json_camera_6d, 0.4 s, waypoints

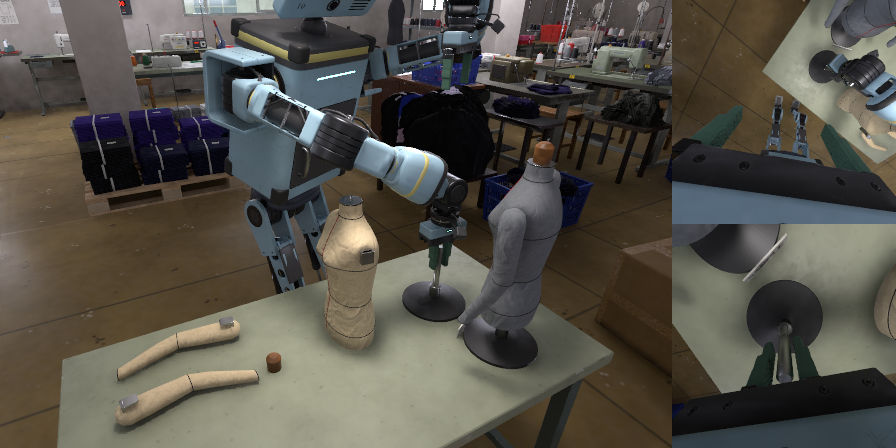R 267 100 1105, 1 88 47, -90 21 -38, 26. L 312 -371 1106, 1 89 46, -60 38 -71, 110. Base. Camera 733, 0 -88 -47
{"right": {"position": [0.267, 0.100, 1.105], "rotation": [0.432, 0.418, -0.799, -0.902, 0.207, -0.379], "gripper": 0.026}, "left": {"position": [0.312, -0.371, 1.106], "rotation": [0.801, 0.273, -0.532, -0.598, 0.375, -0.708], "gripper": 0.110}, "base": [0.000, 0.000, 0.000]}

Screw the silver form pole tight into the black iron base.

{"right": {"position": [0.267, 0.100, 1.105], "rotation": [0.982, 0.084, -0.172, -0.191, 0.463, -0.866], "gripper": 0.026}, "left": {"position": [0.312, -0.371, 1.106], "rotation": [0.801, 0.273, -0.532, -0.598, 0.375, -0.708], "gripper": 0.110}, "base": [0.000, 0.000, 0.000]}
